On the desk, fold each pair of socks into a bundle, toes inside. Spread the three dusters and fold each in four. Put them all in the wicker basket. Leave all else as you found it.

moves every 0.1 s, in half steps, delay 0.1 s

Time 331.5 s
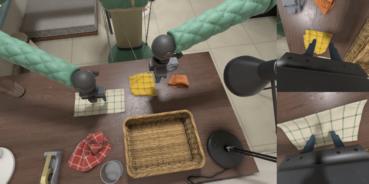C566 R448682318500600500600500509054e340583368 L523659341500600500509500400044e632567394

R500530504
R500522502
R500516502
R500508502
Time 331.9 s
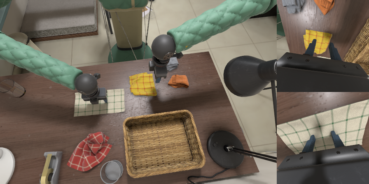C566 R447688318500600500600500508054e340586368 L523659341500600500509500400044e632567394

hold
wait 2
R502500502500500500493
hold
hold
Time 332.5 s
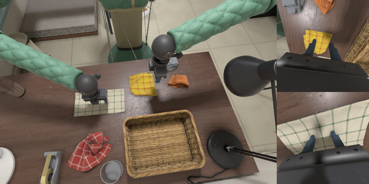C566 R448688318500600500600500508047e340586367 L523659341500600500509500400044e632567394

hold
R500500502500500500494
hold
hold
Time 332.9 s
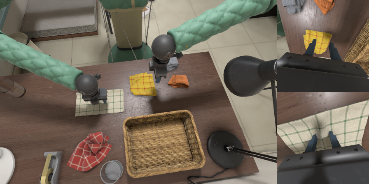C566 R448688318500600500600500508041e340586367 L523659341500600500509500400044e632567394

hold
R500500502500500500494
hold
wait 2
R500500502500498500494
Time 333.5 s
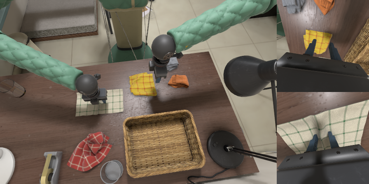C566 R448688318500600500600500508035e340586367 L523659341500600500509500400044e632567394

hold
R500500502500500500500
hold
R500500502500500500494
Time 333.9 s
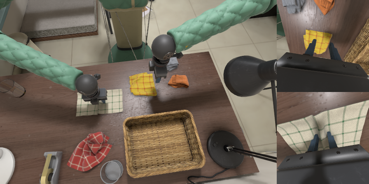C566 R448688318500600500600500509030e340586367 L523659341500600500509500400044e632567394

hold
hold
hold
R502500504500500500494
hold
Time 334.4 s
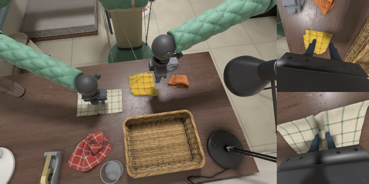C566 R448688318500600500600500509018e340586367 L523659341500600500509500400044e632567394

hold
R500500502
R500500502500500500493
hold
hold
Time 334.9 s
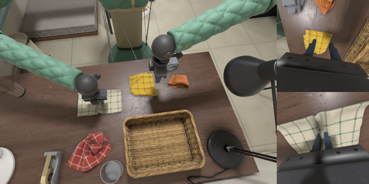C566 R447688318500600500600500509012e340586367 L523659341500600500509500400044e632567394

hold
R502500502500500500495
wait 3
R500500504500500500495
hold
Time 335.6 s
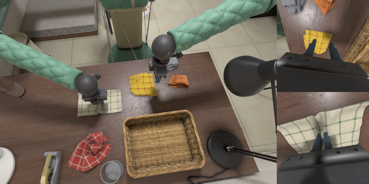C566 R448688318500600500600500509010e340586367 L523659341500600500509500400044e632567394

R502500502500500500495
R502500502500500500495
hold
hold
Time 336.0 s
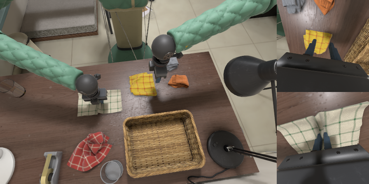C566 R448688318500600500600500508009e341586367 L523659341500600500509500400044e632567394

R500488502
R500474502
R502458502
R502448504 L500496502
R500442502e500474500
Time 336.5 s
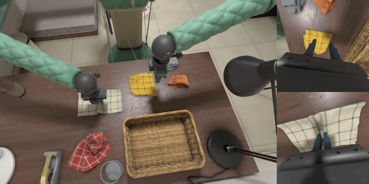C566 R448682318500600500600500509009e339583368 L523659341500600500509500400044e632567394

R500440502
R506436503
R510436503
R514438502
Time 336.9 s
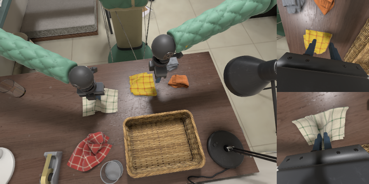C566 R448670318500600500600500509009e338576369 L523659341500600500509500400044e632567394

R516448504
R522456502
R528460503e524484485
R536464504e533486480
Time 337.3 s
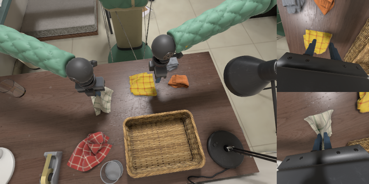C566 R452659319500600500600500509009e341572368 L523659340500600500509500400044e632567394

R544466503e541490474
R554468504e550492469
R560470503e554492468
R562476503e556496468
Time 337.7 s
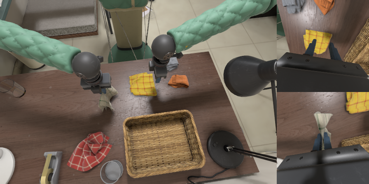C566 R462653319500600500600500509009e349568363 L523659340500600500509500400044e632567394

R560482505e554502470
R552488504e549502473
R540492503
R522496502
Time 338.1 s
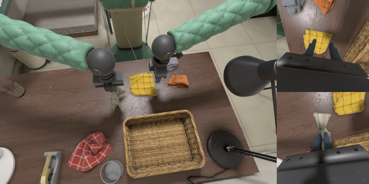C566 R474650319500600500600500508009e358567359 L524659340499600500509500400044e632567394

hold
hold
hold
hold
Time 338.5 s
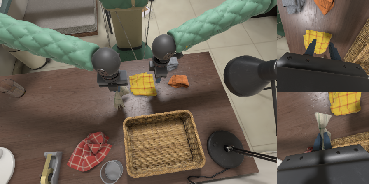C566 R476650319500600500600500509009e359567358 L523659341500600500509500400044e632567394

hold
hold
hold
hold
